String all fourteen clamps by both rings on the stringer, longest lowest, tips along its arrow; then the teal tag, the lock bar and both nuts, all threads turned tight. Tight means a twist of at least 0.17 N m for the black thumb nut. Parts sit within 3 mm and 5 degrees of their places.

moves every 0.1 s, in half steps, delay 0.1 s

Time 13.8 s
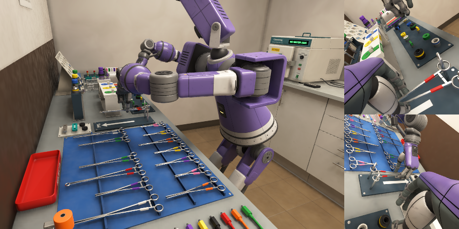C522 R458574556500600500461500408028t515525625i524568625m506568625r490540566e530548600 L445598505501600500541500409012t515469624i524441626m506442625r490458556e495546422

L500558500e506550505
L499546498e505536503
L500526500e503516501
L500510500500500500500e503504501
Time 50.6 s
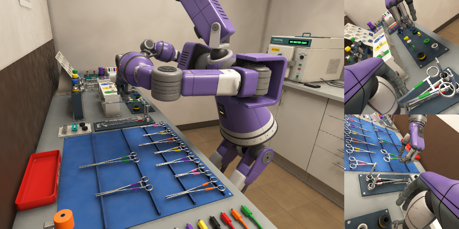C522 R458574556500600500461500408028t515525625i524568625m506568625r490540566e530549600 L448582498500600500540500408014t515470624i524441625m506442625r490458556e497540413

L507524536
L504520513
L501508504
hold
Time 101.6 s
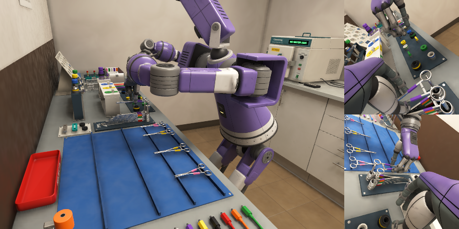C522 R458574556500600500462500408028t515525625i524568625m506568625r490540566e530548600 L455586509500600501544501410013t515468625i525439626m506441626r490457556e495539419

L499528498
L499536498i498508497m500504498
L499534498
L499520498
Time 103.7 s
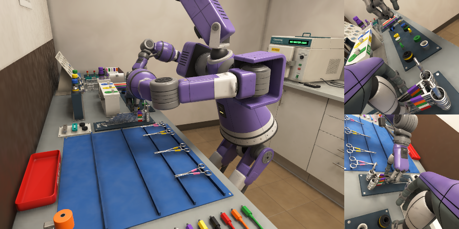C522 R458574556500600500462500408028t515525625i524568625m506568625r490540566e530548600 L455602509501600501541501409016t515470625i524438626m506439625r490457556e496550419

Lt500505500i500495500m500494500r500501502
Lt500506500i500493500m500492500r500501505
Lt500504499r500503506
Lr500502506
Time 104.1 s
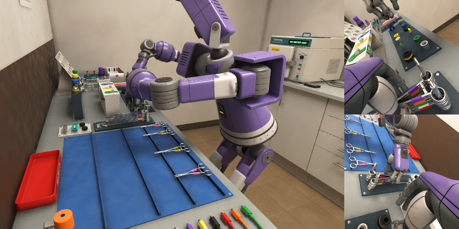C522 R458574556500600500462500408028t515525625i524568625m506568625r490540566e530548600 L455602509501600501541501409026t515475625i524433626m506433625r490458558e496550419

Lr500501505
hold
Lr500500502
hold
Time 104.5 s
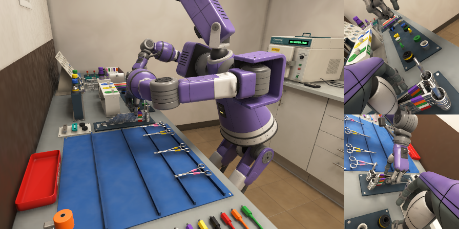C522 R458574556500600500462500408028t515525625i524568625m506568625r490540566e530548600 L455602509501600501541501409031t515476624i524430626m506430625r490460565e496550419

L501496497
L509480489
L522464476
L543474451500502500500
L562498430
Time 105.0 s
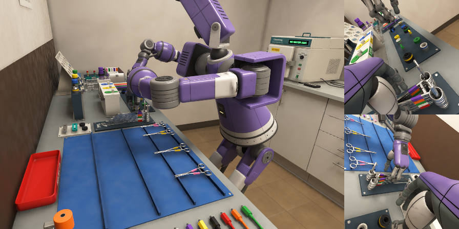C522 R457574556500600500462500408028t515525625i524568625m506568625r490540566e530548600 L457598507501600501541501409031t515476624i524430626m506430625r490460566e496548416

L571512421498502501500e534498408
L575512420e541496410
L575512420498502501500e548498412
L571514421e553504416
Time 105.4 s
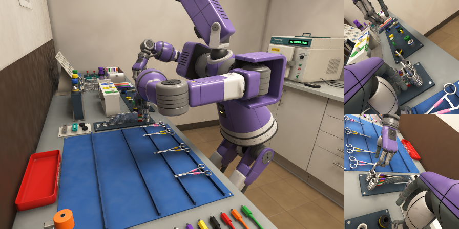C522 R458574556500600500462500408028t515525625i524568625m506568625r490540566e530548600 L471598491500600501540501408031t515476624i524430626m506430625r490460566e503547398

L569522421497502499500e557508421
L567528426e559512429
L550534446499502498500
L531534467
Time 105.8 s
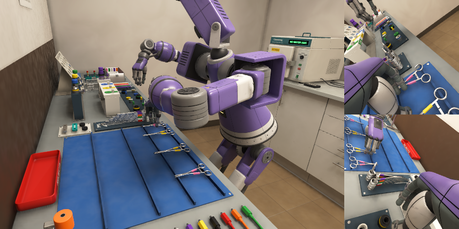C522 R458574556500600500462500408028t515525625i524568625m506568625r490540566e530548600 L485602475499600500539500408031t515476624i524430626m506430625r490460566e515549381

L514524485
hold
hold
hold
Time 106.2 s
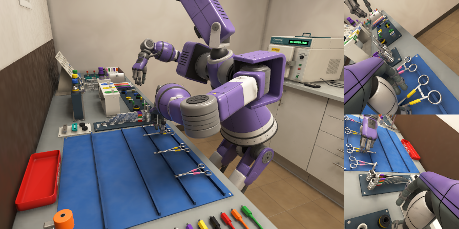C522 R458574556500600500462500408028t515525625i524568625m506568625r490540566e530548600 L490607470500600500539500408031t515476624i524430626m506430625r490460566e520552377

L499514498t500496500i499507499m500505500
L499528498
L500524500t500496500i500506500m500505500
L498510501t500496500i500504500m500505500
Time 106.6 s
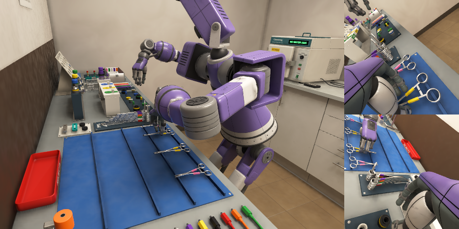C522 R458574556500600500462500408028t515525625i524568625m506568625r490540566e530548600 L489610470500600500539500408024t515473624i524435625m506434625r490460566e520554377

Li500505500m500505500
L500500500t500496500i500506500m500505500
Lt500501500i500501500m500505500
Li500499500m500505500
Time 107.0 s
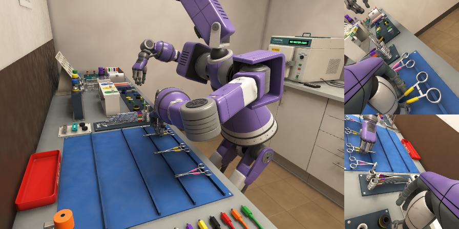C522 R458574556500600500462500408028t515525625i524568625m506568625r490540566e530548600 L489611470500600500539500408016t515471624i524439626m506440625r490460566e520554377

Lm500506500
Lt501496499i500503499m500501499
Lt501490498i499506498m500501498r500500498
Lt501489498r500500497
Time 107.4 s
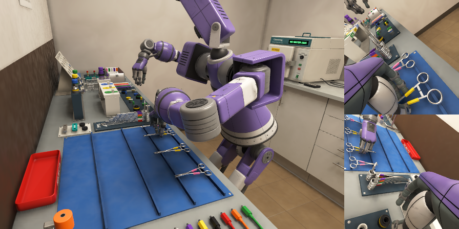C522 R458574556500600500462500408028t515525625i524568625m506568625r490540566e530548600 L489611470500600500539500408016t515473624i524439626m507444626r490460566e520554377

Lt500491498i499504499m499503498
Lr500500497
L500494500t501493498i499505499r500500497
L497472503
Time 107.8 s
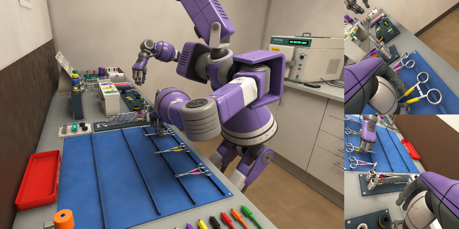C522 R458574556500600500462500408028t515525625i524568625m506568625r490540566e530548600 L489611470500600500539500408014t514470624i524440625m506442625r490460562e520554377

L492446509t501492498r500499497
L477434528m500504499
L461434548500498500500r500499497e451456545
L448440561500496500500r500499498
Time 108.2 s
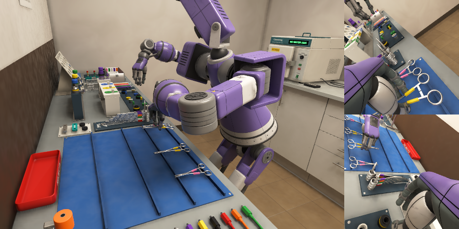C522 R458574556500600500462500408028t515525625i524568625m506568625r490540566e530548600 L487602473500600500539500408014t514470624i524440626m506442625r490459559e517549379

L443442566t501491498i499505498r500499498
L443444571500498500500r500499499
L443448571500496500500r500499499
L439456572e460472578
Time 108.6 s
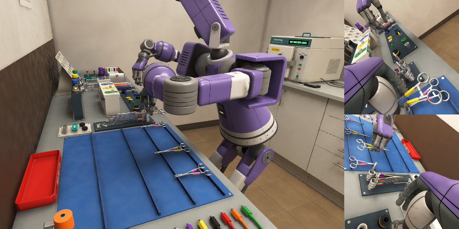C522 R458574556500600500462500408028t515525625i524568625m506568625r490540566e530548600 L476590486500600500540500408013t514470624i523441625m506443625r490458556e506542392

L437466572t501490497m500504498e465478580
L434480577i500506498e467490588
L438498574e474504584
L452516555e483512566
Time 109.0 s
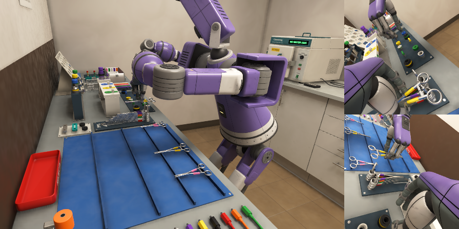C522 R458574556500600500462500408028t515525625i524568625m506568625r490540566e530548600 L463582502501600500542499409013t514470624i524441625m506443625r490457556e498538410

L472526530
L489522512
L497510503
hold
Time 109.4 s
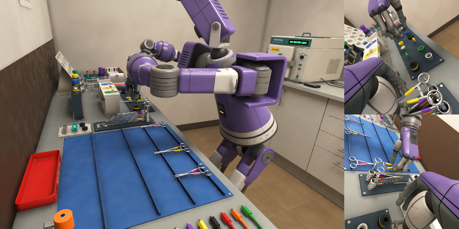C522 R458574556500600500462500408028t515525625i524568625m506568625r490540566e530548600 L456586510501600500542499409013t514470624i524441625m506443625r490457556e495540420

hold
L500514500
L499528503
L499538503
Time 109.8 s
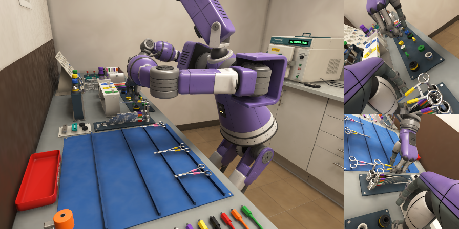C522 R458574556500600500462500408028t515525625i524568625m506568625r490540566e530548600 L456588510500600500542500409013t514470624i524441625m506443625r490457556e495541420

L501536502
L500520500
L500506500
hold
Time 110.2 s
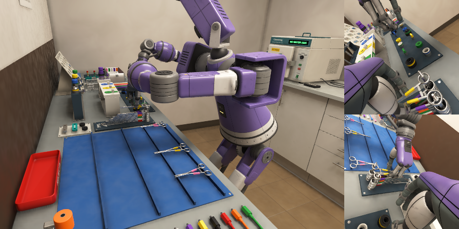C522 R458574556500600500462500408028t515525625i524568625m506568625r490540566e530548600 L456594510500600500542500409013t514470624i524441625m506443625r490457556e495545420

hold
L501516497501498497500
L501530497501496497500t502490498
L501534496503496497500
L499524498
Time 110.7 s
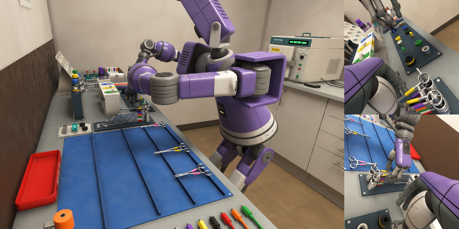C522 R458574556500600500462500408028t515525625i524568625m506568625r490540566e530548600 L456597510501600501543500410013t514470624i524441625m506443625r490457556e495547420

L499514498502498499500
L500506500
hold
hold
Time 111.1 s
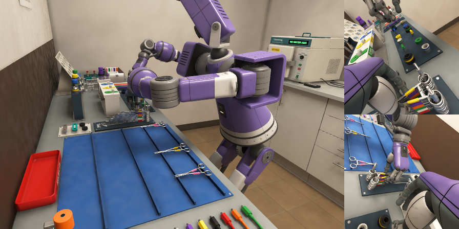C522 R458574556500600500462500408028t515525625i524568625m506568625r490540566e530548600 L456600510502600502544501410013t514470624i524441625m506443624r490457556e496549419

L500500500500500500500
hold
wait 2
Lt501494498i499504499m500502499
Lt500499500i500501500m500501500
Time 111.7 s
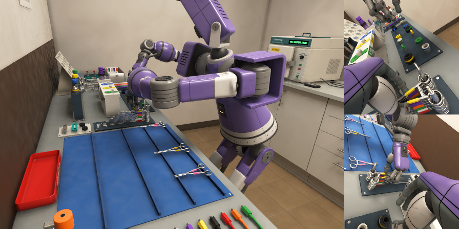C522 R458574556500600500462500408028t515525625i524568625m506568625r490540566e530548600 L456600510502600502544501410013t514470624i524441625m506443625r490457556e496549419

Lt500501500i500499500m500499500
Lt500501500i500498500m500498500
Lt500502500i500498500m500497500
Lt500502500i500497500m500497500
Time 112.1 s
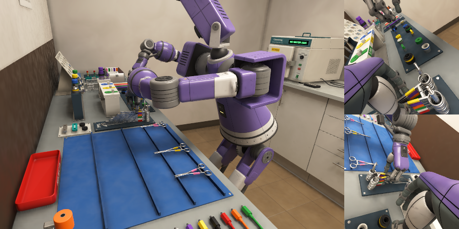C522 R458574556500600500462500408028t515525625i524568625m506568625r490540566e530548600 L456600510502600502544501410016t514472625i525440625m506441625r490457556e496549419

Lt500506500i500492500m500490500r500501503
Lt501504500r500502506
Lt501502500i499494500r500503507
Lr500501506
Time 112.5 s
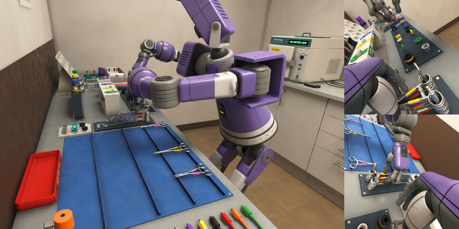C522 R458574556500600500462500408028t515525625i524568625m506568625r490540566e530548600 L456600510502600502544501410029t514477624i524433625m506433625r490458559e496549419

Lm500499500r500500504
hold
L503492495r500500502
L511474482
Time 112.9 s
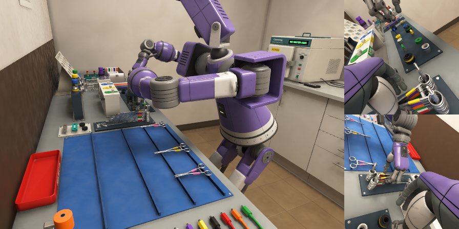C522 R458574556500600500462500408028t515525625i524568625m506568625r490540566e530548600 L456600510502600502544501410031t515477624i524430625m506430625r490459565e496549419

L526468462497500499500
L542482434
L556500413500502500500e531496406
L562510403500504500500e543500396
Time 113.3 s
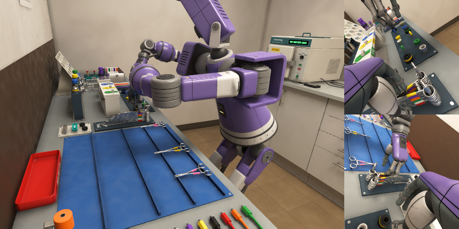C522 R458574556500600500462500408028t515525625i524568625m506568625r490540566e530548600 L461595503502600501544500410031t515477624i524430625m506430625r490460566e498546411

L562510403e549502403
L562510405498502501500e556502405
L560510405498502501500e563502409
L562508405e573500412
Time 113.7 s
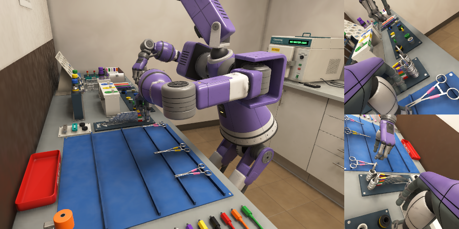C522 R458574556500600500462500408028t515525625i524568625m506568625r490540566e530548600 L474597483501600501543501410031t515477624i524430625m506430625r490460566e508547390

L560508405499504498500e581500418
L560510405e588500422
L560512405497504499500e595498428
L560510405
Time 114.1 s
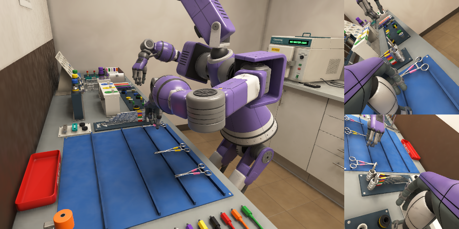C522 R458574556500600500462500408028t515525625i524568625m506568625r490540566e530548600 L486599463500600501541501409031t515477624i524430625m506430625r490460566e525547372

L560510405498502501500
L559518408500502500500
L552526419
L538534440497502499500
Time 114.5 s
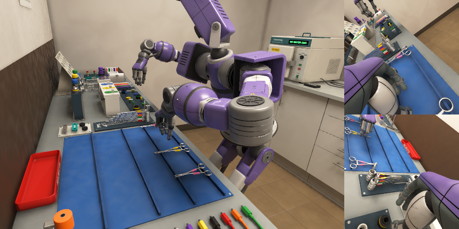C522 R458574556500600500462500408028t515525625i524568625m506568625r490540566e530548600 L499601443500600501540501408031t515477624i524430625m506430625r490460566e549547359

L523534466
L508520485
L501506496500500500500
L500500500
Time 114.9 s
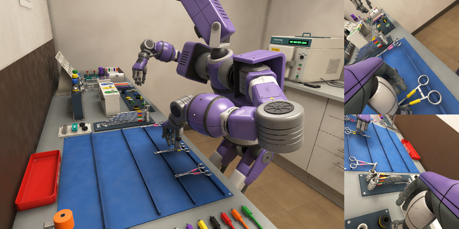C522 R458574556500600500462500408028t515525625i524568625m506568625r490540566e530548600 L505607434500600500539500408031t515477624i524430625m506430625r490460566e560549356

hold
L500506500t500495500i500505500m500504500
L498520501
L498526501t500495500i500505500m500504500
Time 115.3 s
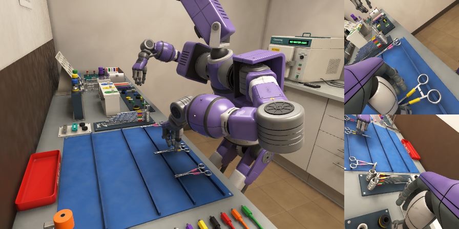C522 R458574556500600500462500408028t515525625i524568625m506568625r490540566e530548600 L504608434500600500539500408027t515474625i524432625m506432625r490460566e561549356

L500518500t500495500i500505500m500504500
Lt500496500i500505500m500504500e499492498
Lt500496500i500505500m500504500
Lt500500499i500501500m500504501
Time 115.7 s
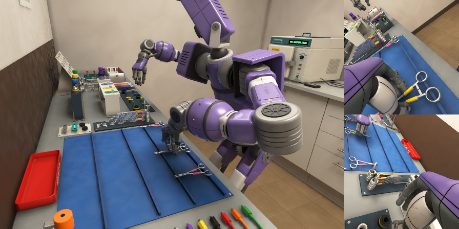C522 R458574556500600500462500408028t515525625i524568625m506568625r490540566e530548600 L504611434500600500539500408017t515470625i524437626m506437625r490460566e560550357

Lm500504500
Li500500499m500505500
hold
Lt500495499i500504499m500502499r500500499
